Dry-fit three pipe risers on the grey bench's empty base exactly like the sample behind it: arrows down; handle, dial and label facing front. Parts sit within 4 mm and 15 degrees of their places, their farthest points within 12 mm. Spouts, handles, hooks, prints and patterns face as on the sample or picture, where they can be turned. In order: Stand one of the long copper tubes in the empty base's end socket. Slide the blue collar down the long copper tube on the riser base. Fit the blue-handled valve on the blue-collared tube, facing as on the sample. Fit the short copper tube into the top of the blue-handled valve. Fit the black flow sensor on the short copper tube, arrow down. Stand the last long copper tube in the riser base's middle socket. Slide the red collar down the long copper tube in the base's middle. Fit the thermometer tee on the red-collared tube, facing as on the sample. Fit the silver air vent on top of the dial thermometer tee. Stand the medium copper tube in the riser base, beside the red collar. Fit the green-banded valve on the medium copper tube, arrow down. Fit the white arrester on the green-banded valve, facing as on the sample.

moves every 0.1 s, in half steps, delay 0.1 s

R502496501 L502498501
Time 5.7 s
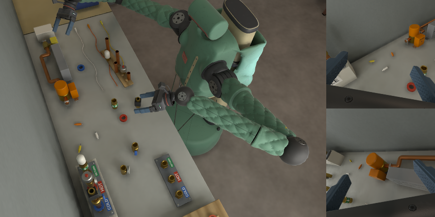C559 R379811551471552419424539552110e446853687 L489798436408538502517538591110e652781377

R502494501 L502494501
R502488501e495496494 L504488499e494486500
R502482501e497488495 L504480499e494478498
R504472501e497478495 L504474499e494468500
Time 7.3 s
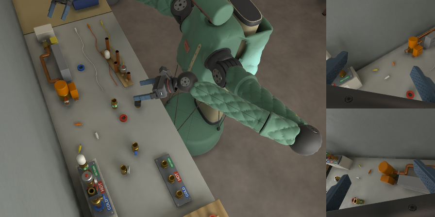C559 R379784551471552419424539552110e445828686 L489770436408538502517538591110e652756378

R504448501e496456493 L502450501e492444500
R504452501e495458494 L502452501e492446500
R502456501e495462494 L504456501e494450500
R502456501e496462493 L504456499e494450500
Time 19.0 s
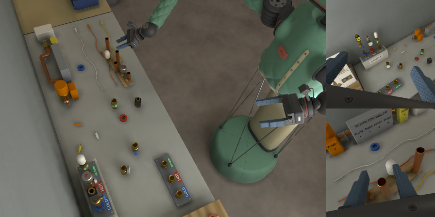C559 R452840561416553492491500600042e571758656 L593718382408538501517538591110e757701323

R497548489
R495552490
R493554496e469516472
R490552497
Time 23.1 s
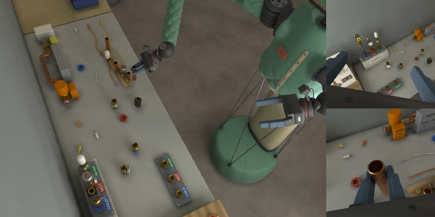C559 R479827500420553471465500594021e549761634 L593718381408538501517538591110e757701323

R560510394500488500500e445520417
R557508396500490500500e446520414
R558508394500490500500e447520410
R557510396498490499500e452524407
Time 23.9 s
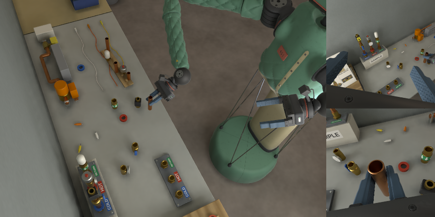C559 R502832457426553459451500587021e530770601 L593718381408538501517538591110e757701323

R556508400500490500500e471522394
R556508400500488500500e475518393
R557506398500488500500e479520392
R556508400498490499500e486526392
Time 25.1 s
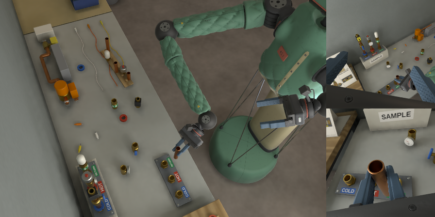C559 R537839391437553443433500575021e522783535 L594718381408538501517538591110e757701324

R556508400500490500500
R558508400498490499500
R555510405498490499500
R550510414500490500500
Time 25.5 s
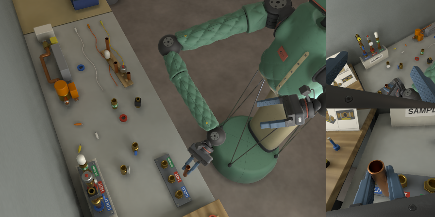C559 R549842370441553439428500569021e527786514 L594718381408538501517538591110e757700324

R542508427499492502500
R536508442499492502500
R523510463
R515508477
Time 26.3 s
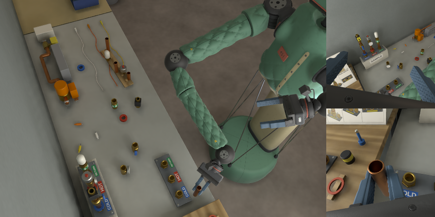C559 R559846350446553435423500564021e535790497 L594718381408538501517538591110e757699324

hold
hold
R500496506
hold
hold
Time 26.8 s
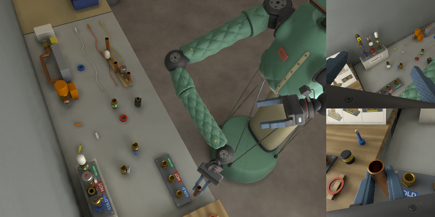C559 R559846350446553435423500564021e534790497 L594718381408538502517537591110e757700324

hold
hold
R488498505
R473498507
R453498511501500498500
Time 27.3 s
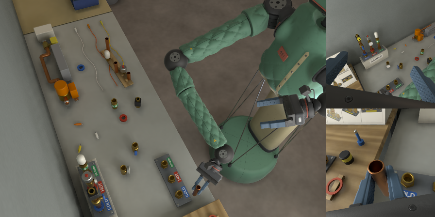C559 R557847351446553435423500564021e534790499 L594718381408538502517537591110e757700324

R440500512
R434506512
R438516513
R460520509
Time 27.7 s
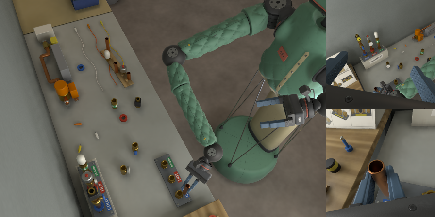C559 R545848353446553435423500564021e532788503 L594718381408538501517538591110e757700324

R481522507
R495514503
hold
hold
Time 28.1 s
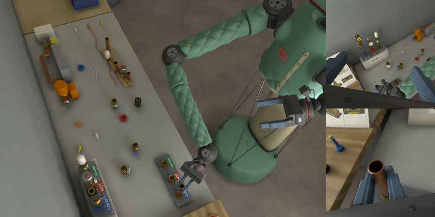C559 R541852353446553435423500564021e531790505 L594718381408538502517537591110e757700324

R501494504
hold
hold
R501500502
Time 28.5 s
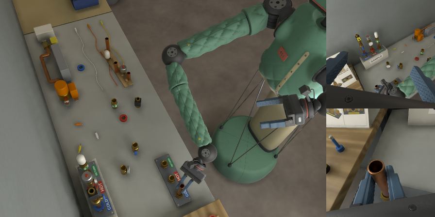C559 R541852353446553435423500564021e531790505 L594718381408538502517538591110e757700324

R502502501
R504506501
R503510503
R501516504
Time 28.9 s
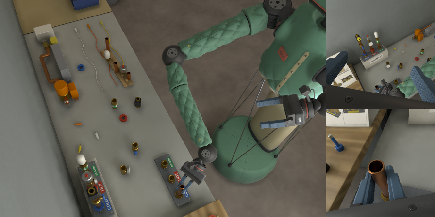C559 R541854353446553435423500564021e532791505 L594718381408538502517537591110e757700324

R501520504
R501524504502500501500
R501526504
R499528504
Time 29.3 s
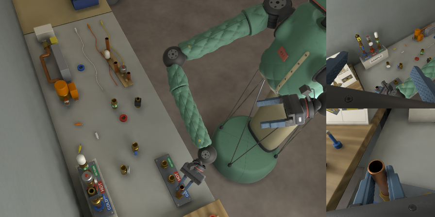C559 R541857353446553434423500564021e532793505 L594718381408538501517538591110e757700324

R499526504
hold
R501516504
hold
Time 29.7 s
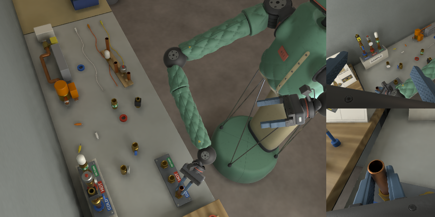C559 R541859353446552434423500564021e533794505 L594718381408538501517538591110e757700324

hold
R501506504
R501496504
hold
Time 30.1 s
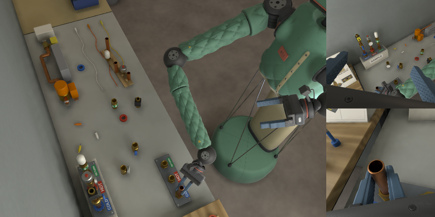C559 R541859353446553434423500564021e533795505 L594718381408538502517537591110e756700324

R501494504
hold
hold
R503494505500500500540
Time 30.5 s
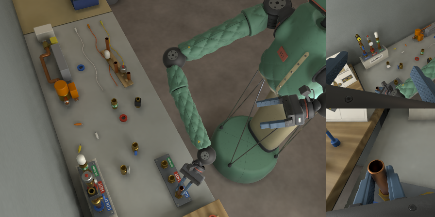C559 R541859353446553435423500564021e533794505 L594718381408538501517538591110e757700324

R503494505500500500540
R503494505502500501540
R501496502502500501522
hold
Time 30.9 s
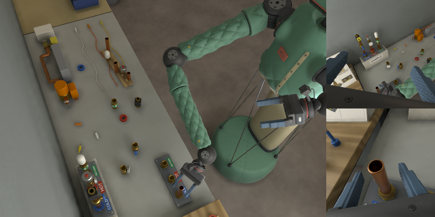C559 R541858353446554435423500564061e533794505 L594718381408538501517538591110e757700324

hold
hold
hold
R505488510e500494494
R513478518e496488501
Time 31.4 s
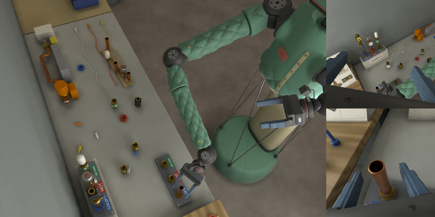C559 R541858353446554435423500564064e532793505 L594718381408538502517537591110e757700324

R523462529
R529454536
R529450537
R525458534500502500500
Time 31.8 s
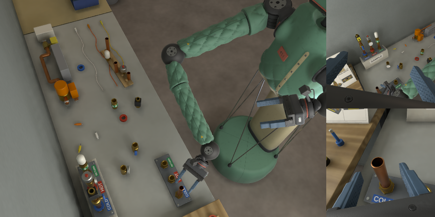C559 R545852358446554435423500564064e530790508 L594718381408538502517537591110e757700324

R507466540500504500500
R490474549500506500500
R466480565501508498500
R449486581501510498500
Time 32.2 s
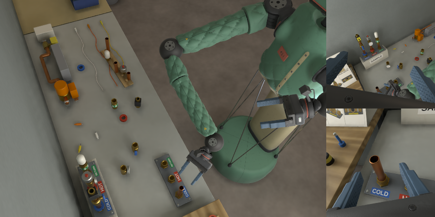C559 R547845366444554437424499566064e528787514 L594718381408538502517537591110e757700324

R430492596501514498500
R422498602501514496500
R417502605501514496500
R415504605501514498500e489488595
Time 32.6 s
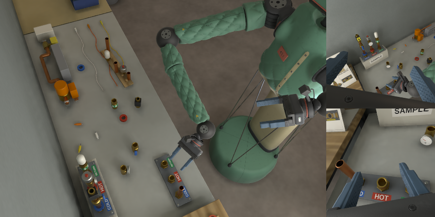C559 R534844384440555442430501572064e523785532 L594718381408538502517538591110e757700324

R416506603501516498500e493486588
R416506603501516496500
R415508605501516496500
R418506603501514496500
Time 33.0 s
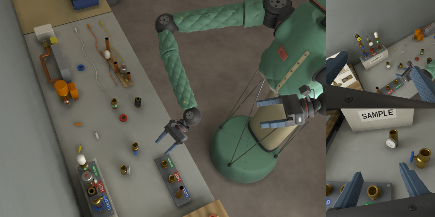C559 R516845406436557449438502579064e522781552 L594718381408538502517537591110e757701323

R415506605501514498500
R416504603501516498500
R415508607503516497500e508482571
R416506603503516497500e509478569
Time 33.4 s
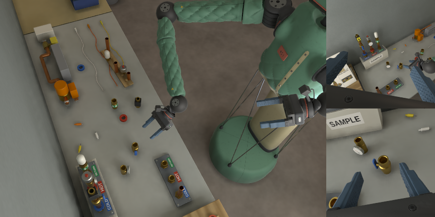C559 R499847427432559456447502585064e523779572 L594718381408538502517538591110e757701323

R415506605501514498500e513484568
R416506603501514498500
R415506607501516496500
R418504603501516496500
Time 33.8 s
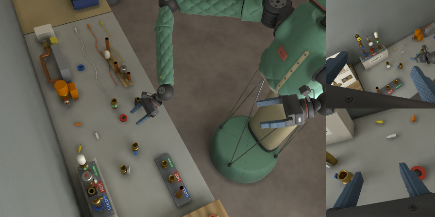C559 R481849448429561464456502590064e526775587 L594718381408538502517537591110e757701323

R417506605501516498500
R418506603501514498500e514486544
R418506603501514496500
R418504603501514496500
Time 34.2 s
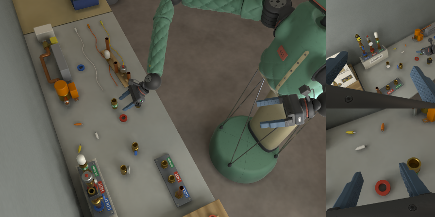C559 R461851472427563473468503595064e531771603 L594718381408538502517537591110e757702323

R419506601502514499500
R415506605502516499500
R419506601501516498500e509494519
R418506603501516496500e506490514
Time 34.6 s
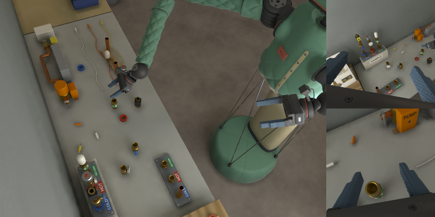C559 R446853490426564481476502597064e534770609 L594718381408538502517538591110e757702323

R420506602501514496500e504492509
R418504603501514498500e501494504
R418506603501516498500
R418506603501516498500
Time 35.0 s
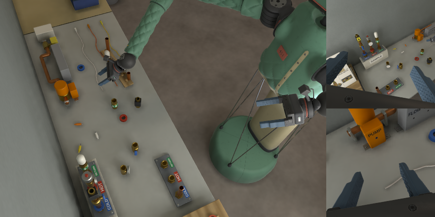C559 R428855511426566489487502599064e536768613 L593718381408538502517538591110e757702323

R420510602503514497500
R420514602503514497500
R424522597501514498500
R433532589501514498500
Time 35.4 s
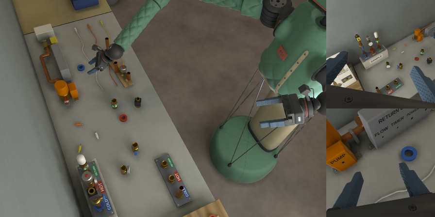C559 R409858535427568498499501600064e536769613 L593718382408538501517538591110e757701323

R448540570502512499500
R463542548502510499500
R481538528500508500500e485522460
R493528510500504500500
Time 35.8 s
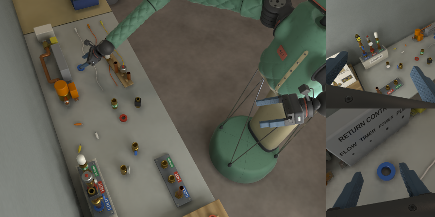C559 R399866547428569504506500600064e534772609 L593718382408538501517538591110e757701323

R501512502
R504502501
hold
hold
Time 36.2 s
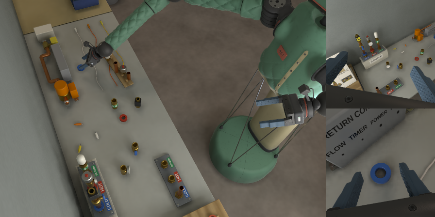C559 R398871549428569505508500600064e533774606 L593718382408538502517538591110e757702323

hold
hold
R503496497
R504496495
hold
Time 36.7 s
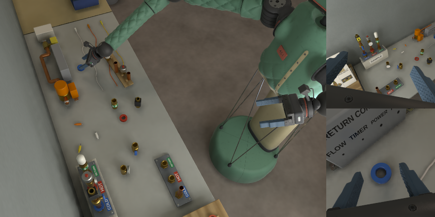C559 R398871549428569505508500600064e533774606 L593718382408538501517538591110e757701323

hold
hold
R498504499500502500500
R492514500
R486526498
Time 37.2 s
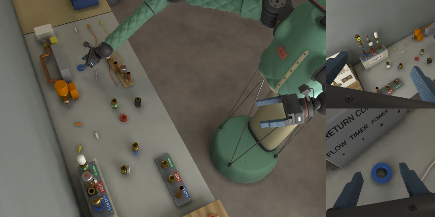C559 R397872548428569506509500600064e533774606 L593718382408538501517538591110e757702323

R483532501
R487530500
R494520500
R498508501
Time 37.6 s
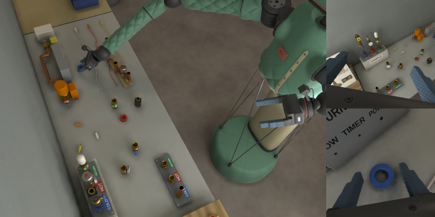C559 R394878548428570506509500600064e531779600 L593718381408538501517538591110e757701323

R501500502502500501500
hold
hold
R502496499500500500460
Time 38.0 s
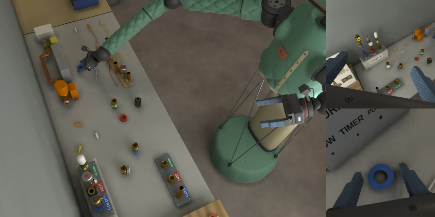C559 R393879549428569507509500600064e531779599 L593718382408538501517538591110e757702323

R502498499500500500460
R502496499500500500460
hold
R504496501500500500460
R504496501500500500490
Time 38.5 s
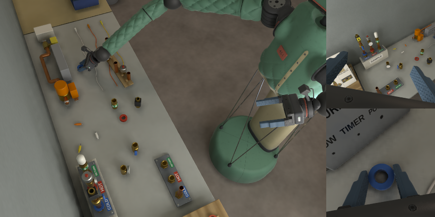C559 R393879548428569507509500600043e531780598 L593718382408538501517538591110e757702323

R504496501500500500490
R502496501500500500490
hold
R502496499
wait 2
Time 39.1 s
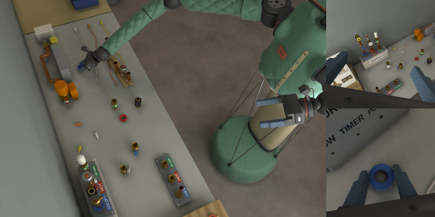C559 R393879548428570507509500600043e531780598 L593718382408538501517538591110e757702323

hold
hold
hold
R503496503
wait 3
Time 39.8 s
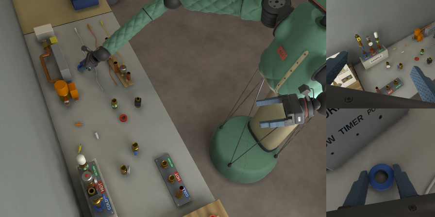C559 R393879549428570507509500600043e531779599 L593718382408538501517538591110e757702323

R502486499
R504472499
R506454495500496500500
R512440489500494500500
R522430473500492500500
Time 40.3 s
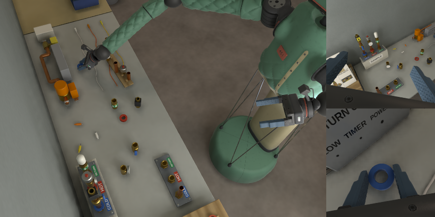C559 R394875548428570506508499600043e531777601 L593718382408538502517538591110e757702323

R536426454500490500500
R550430435500488500500e503466518
R563444420500486500500e501474511
R567458411500486500500e496482499
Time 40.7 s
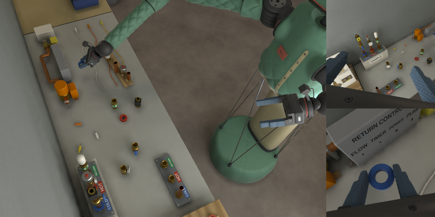C559 R400861540428569501501499600043e533770608 L593718382408538501517538591110e757702323

R569468407498488499500
R573476405498488499500
R573482407500486500500
R573484405500486500500
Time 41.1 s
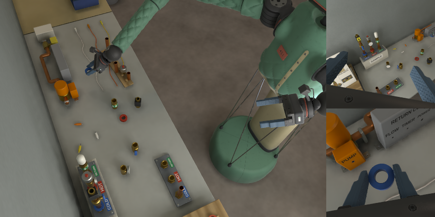C559 R414854521428569494492500600043e534766610 L593718381408538501517538591110e757701323

R573486407500488500500
R573488407500488500500e484498468
R573488407500486500500
R573486407500486500500
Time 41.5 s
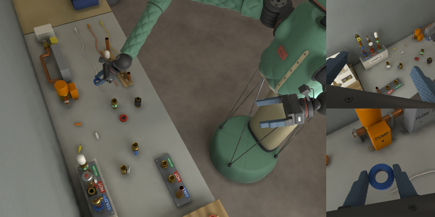C559 R431852499429569487481500598043e531766606 L593718382408538501517538591110e757702323

R570486408498488499500
R573486405498488499500
R575488405500486500500
R575488407500486500500e481504451
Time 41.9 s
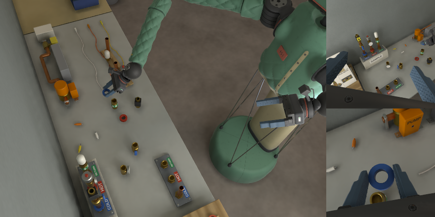C559 R446849479431569480473500596043e529767599 L593718381408538501517538591110e757701323

R572486409500488500500e479500444
R570486408500488500500
R573488405500486500500
R572488410500486500500
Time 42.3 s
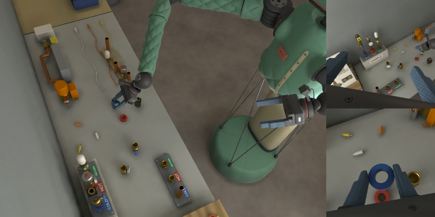C559 R459847462432569475465500594043e526767592 L594718381408538501517538591110e757701323

R574486409498488499500
R572486409498488499500
R573486407500486500500e482502424
R572486409500486500500
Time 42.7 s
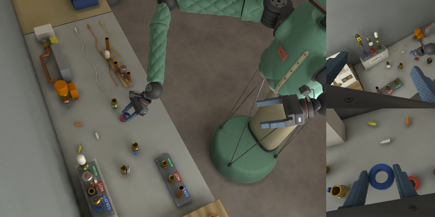C559 R474845443435569469457500590043e523769580 L594718381408538501517537591110e757701323

R572486409500488500500
R574490411500488500500
R574486411500486500500
R574486411498486499500
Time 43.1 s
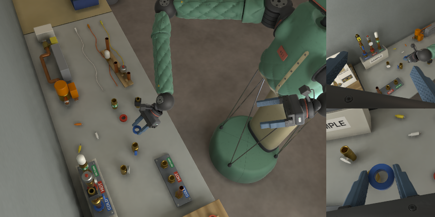C559 R489843423438569463448500586043e520769565 L594718381408538501517537591110e757701323

R575486407498488499500e495504409
R572488409500488500500
R572486409500486500500
R574486409500486500500
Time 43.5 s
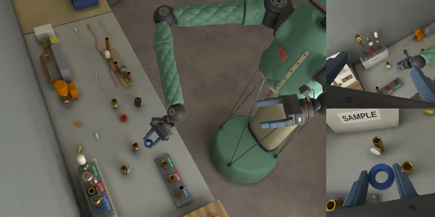C559 R504841404442569457441500581043e519770548 L594718381408538501517538591110e757701324

R572486410498488499500
R572486410498488499500
R573488413500488500500
R574490409500486500500
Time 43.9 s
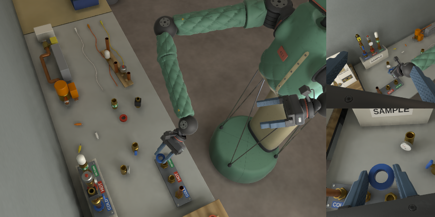C559 R519839384446569452434500575043e521771531 L594718381408538501517538591110e757701324

R574492409500486500500
R571498414498488499500
R564504425498490501500
R553514438499490502500
